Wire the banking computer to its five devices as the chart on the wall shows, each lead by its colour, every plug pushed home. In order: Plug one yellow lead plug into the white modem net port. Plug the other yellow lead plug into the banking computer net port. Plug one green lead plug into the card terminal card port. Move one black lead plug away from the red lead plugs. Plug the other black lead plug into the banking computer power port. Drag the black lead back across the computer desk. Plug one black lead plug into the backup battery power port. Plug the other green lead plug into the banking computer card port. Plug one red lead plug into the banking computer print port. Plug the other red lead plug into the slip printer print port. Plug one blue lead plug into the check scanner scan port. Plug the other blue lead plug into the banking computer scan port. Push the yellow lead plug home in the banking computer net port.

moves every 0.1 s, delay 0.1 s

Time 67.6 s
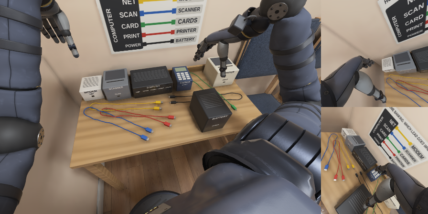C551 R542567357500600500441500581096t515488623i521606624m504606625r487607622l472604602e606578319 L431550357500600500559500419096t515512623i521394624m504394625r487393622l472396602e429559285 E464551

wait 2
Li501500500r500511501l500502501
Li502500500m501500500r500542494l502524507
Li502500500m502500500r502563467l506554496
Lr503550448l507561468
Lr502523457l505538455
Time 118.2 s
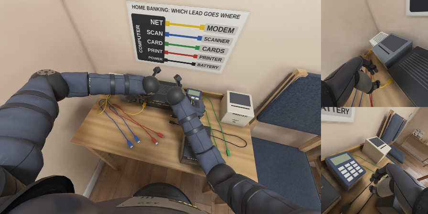C555 R540643351500598519600499503009t515534625i524558626m506558626r490541566l479539560e550621272 L470639369507599515589500455023t514472624i524434625m506434625r490460562l478461556e420571324 E509554

R500500500500500500500t500502500i500499500m500500499r500499500 L472464484499530500500l500499503
L473464485499530500500r500500502l500500501
Ri500501500m500501500 L473464485499530501500l500500501
L473464485500530501500r500499501
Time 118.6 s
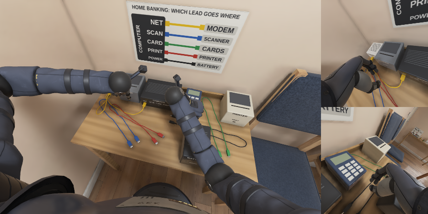C555 R540643351500598520600500502006t515536624i524557626m506557625r490540566l479539559e549621273 L459625363512599510565500424023t515473624i524434625m507434625r490460565l479461559e396558314 E509554

Rr500501500l500500501 L474466486500529500500
L476468487499526500500
L481474489499521500500
L488484493500514500500
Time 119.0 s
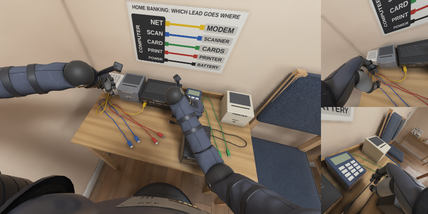C555 R540643351500598520600500502006t515536625i523557625m506557625r490540566l479539560e549621273 L447608355514599503523500403023t515473624i524434625m507434625r490460566l479461560e377550294 E509554

L494492497500508501500
hold
R500500500
L500500500
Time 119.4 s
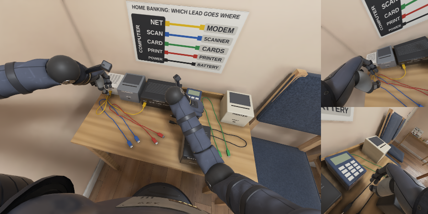C555 R540643351500598520600500502006t515536625i523557625m506557625r490541566l479539560e549621272 L445605354513599502512500401023t515473624i524434625m507434625r490460566l479461560e372549286 E509554

hold
R500502501
R500507503e504499502
R500515507e508497506
R501523512e512495510
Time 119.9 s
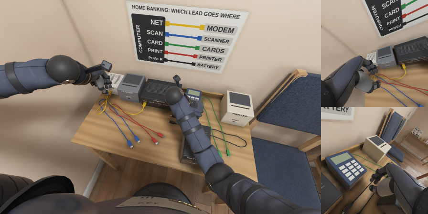C555 R540645352500598520600500502006t515536625i523557625m506557625r490541566l479539560e549621273 L445605354513599502513500401023t515473624i524434625m507434625r490460566l479461560e372549286 E509554

R501524514e512494513
R501518514e510493513
R501511513e507492513
R503504512e506492512
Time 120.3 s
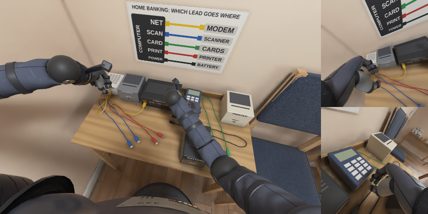C555 R540654357500598519600499502006t515536625i523557625m506557625r490541566l479539560e554618278 L445605354513599502513500401023t515473624i524434625m507434625r490460566l479461560e372549286 E509554

R504500512e505492511
R504499514i501502501e503491512
R503500514e503492512
R502499512i501503501e503493510
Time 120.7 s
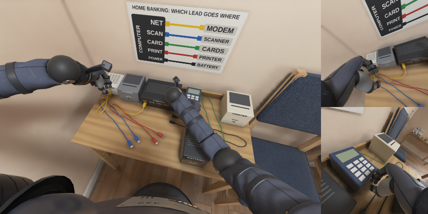C555 R541656362500598519600500502005t515536625i523556625m506557625r490541566l479539560e556615284 L445605354513599502513500401023t515473624i524434625m507434625r490460566l479461560e372549286 E509554

R501499508i501503501e502494507
Ri502503501
hold
hold
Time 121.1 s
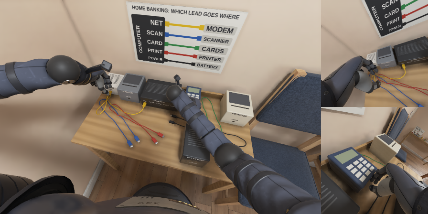C554 R542656365500598519600499501006t515536625i523558626m506557625r490541566l479539560e557613287 L445605354513599502513501401023t515473624i524434625m507434625r490460566l479461560e372549287 E509554

hold
R499499505t500492500i503510500m500508501
R499498503t500491500i504514500m500509501e506498503
R500494500i504514499m500508500e510497504
R503487498i503513500e511498502
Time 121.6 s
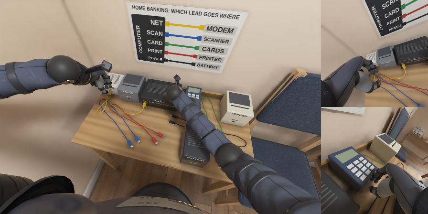C554 R542656365500598519600500501013t515532625i523560625m506562625r490541566l479539560e558613286 L445605354513599502513500401023t515473624i524434625m507434625r490460566l479461560e372549287 E509554

R505477499500497500500i503511500
R508469502500494500500i502508501
R515465510500488500500i501505501
R522467517500482500500i501504501
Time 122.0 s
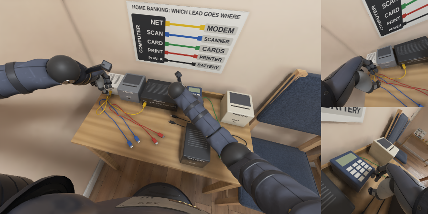C555 R543647363499598519600500506026t515527625i525570624m506567625r490541566l479539560e563612287 L445605354513599502513500401023t515473624i524434625m507434625r490460566l479461560e372549286 E509554

R525474517499476500500i499497501
R525482511499472500500i498493500
R520489501500470500500i498493500
R515495491500470500500
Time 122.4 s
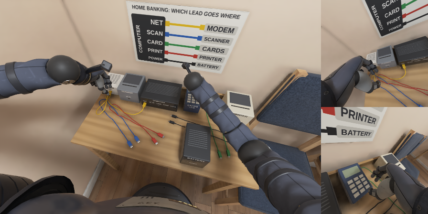C555 R553636370493598517592500539027t515527625i525571626m506567625r490541566l479539560e578608287 L445605354513599502513500401023t515473624i524434625m507434625r490460566l479461560e372549286 E509554

R512498486500470500500
R511499485500470500500
R511500485500471500500
R512500485500471500500
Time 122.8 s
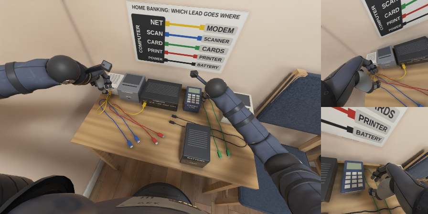C555 R559634365487598512565500576025t515527625i524567625m506567625r490541566l479539560e595608277 L445605354514599502513500401023t515473624i524434625m507434625r490460566l479461560e372549286 E509554

R511500485499470500500
R511500485499470500500
R511500485500471500500e532480480
R511500485500471500500
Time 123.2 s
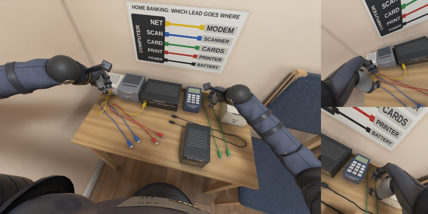C555 R563634359484599505530500595025t515527625i524567625m506567625r490541566l479539560e610603266 L445605354513599502513500401023t515473624i524434625m507434625r490460566l479461560e372549286 E509554

R511500486500471501500
R511500486500471501500
R511500486500470500500
R511500486500470500500
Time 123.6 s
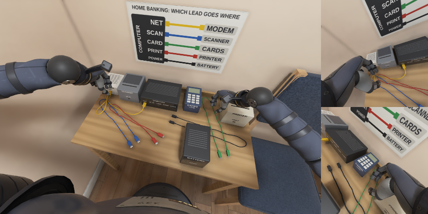C555 R567634352484599497485500599025t515527625i524567625m506567625r490541566l479539560e621594260 L445605354513599502513500401023t515473624i524434625m507434625r490460566l479461560e372549286 E509554

R510500485500470500500
R510500485500470500500
R510500485500470500500
R510500485500471500500
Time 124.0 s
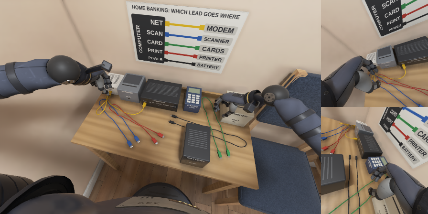C555 R573634344488599490438500579025t515527625i524567625m506567625r490541566l479539560e626589258 L445605354513599502513500401023t515473624i524434625m507434625r490460566l479461560e372549286 E509554

R510500485500471500500
R509501484500470499500
R506506481501471499500
R503512476501473500500
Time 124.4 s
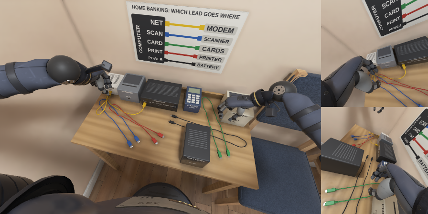C555 R577634338492599487413500549025t515527625i524567625m506567625r490541566l479539560e625588260 L445605354513599502513500401023t515473624i524434625m507434625r490460566l479461560e372549286 E509554

R498522470500476500500
R494530466500479500500
R492532465500482500500
R493530468500486500500
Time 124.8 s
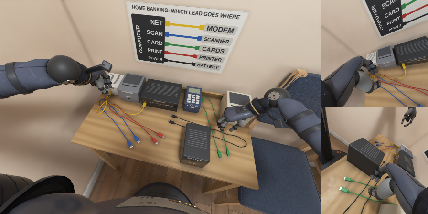C555 R577644324499599486400500508025t515527625i524567625m506567625r490541566l479539560e625590258 L445605354513599502513500401023t515473624i524434625m507434625r490460566l479461560e372549286 E509554

R494522477500490500500
R497513486500494500500
R499506494
hold
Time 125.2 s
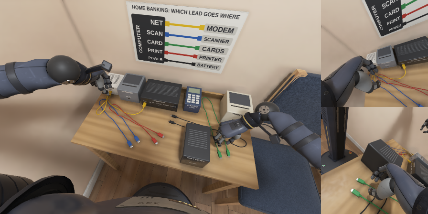C555 R575653314501599486400500491025t515527625i524567625m506567625r490541566l479539560e625592254 L445605354513599502513500401023t515473624i524434625m507434625r490460566l479461560e372549286 E509554

hold
hold
R499503497
R497508493
R496515488500499500500
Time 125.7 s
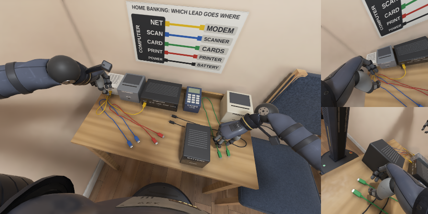C555 R574654313501599486400500491025t515527625i524567625m506567625r490541566l479539560e625593253 L445605354513599502513500401023t515473624i524434625m507434625r490460566l479461560e372549286 E509554

R496519485
R497518487
R499514492
R499509497
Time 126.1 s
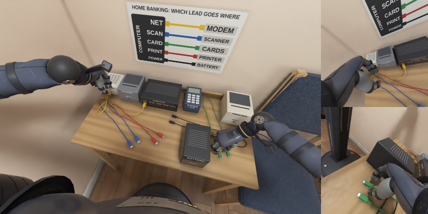C555 R573662307501599486400500490025t515527625i524567625m506567625r490541566l479539560e624594250 L445605354513599502513500401023t515473624i524434625m507434625r490460566l479461560e372549286 E509554

R499505499
R500502500
R500501500
hold
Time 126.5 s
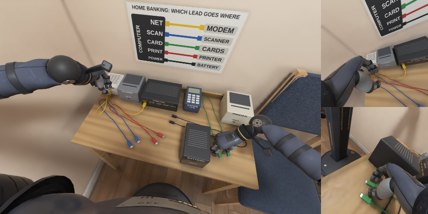C555 R573665306501599486400500490025t515527625i524567625m506567625r490541566l479539560e624595249 L445605354513599502513500401023t515473624i524434625m507434625r490460566l479461560e372549286 E509554

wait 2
R500501500
R500502500
R500503500
R500504500
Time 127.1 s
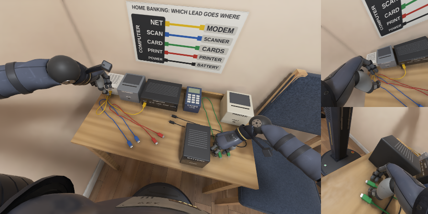C555 R573665306501599486400500490025t515527625i524567625m506567625r490541566l479539560e624596250 L445605354513599502513500401023t515473624i524434625m507434625r490460566l479461560e372549286 E509554

R500504500
R500504500
R500500500
hold
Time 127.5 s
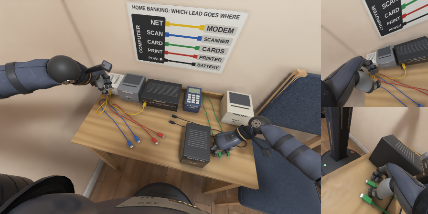C555 R573666307501599486400500490025t515527625i524567625m506566624r490541566l479539560e623596250 L445605354513599502513500401023t515473624i524434625m507434625r490460566l479461560e372549286 E509554

Rm500501501
hold
hold
hold
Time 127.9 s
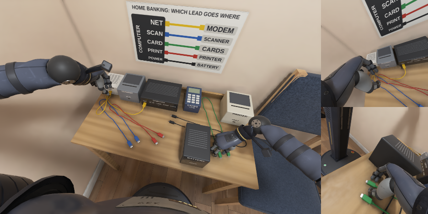C555 R573666306501599486400500490025t515527625i524567625m506567625r490541566l479539560e623596250 L445605354513599502513500401023t515473624i524434625m507434625r490460566l479461560e372549286 E509554

Rt500504500i500497500m500497501
R501500501499500499500t500506500i500495500m500496500
Ri500495500m500495500
Rt500505500i500495500m500494500
Rt500505500i500495500m500495500
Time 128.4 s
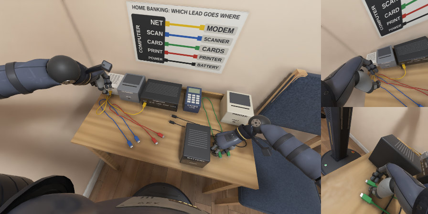C555 R573666307502599486400500490016t515532625i524562625m506563625r490541566l479539560e623596250 L445605354513599502513500401023t515473624i524434625m507434625r490460566l479461560e372549286 E509554

Rt500505500i500495500m500495500
Rt500506498i499497499m500497499l500500499
R501500500t502518493i498492497m500493496r500500497l500500497
R501497500t503527488i497488495m499489494l501500497
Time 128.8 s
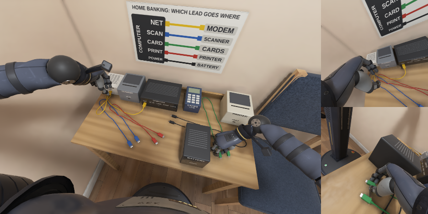C555 R573666307502599486400500490010t515534625i524559626m506559626r490541566l479539560e623596250 L445605354513599502513500401023t515473624i524434625m507434625r490460566l479461560e372549286 E509554

R500492500t503524490i498489496r500500497
R499484501501503500500t503524490i498487495m499488495r500500497l501501497
R499479504501508500500t503525489i498486494m500487494
R498478507500516500500r500500497l500500498
